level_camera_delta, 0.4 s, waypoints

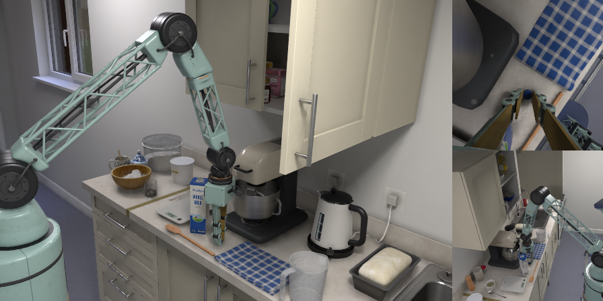R -6 846 1443, 0 100 0, -36 0 -93, 26. Base. Camera 873, 1 32 95, 100 -3 0

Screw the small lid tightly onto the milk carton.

R500342500500493500489 B500500500
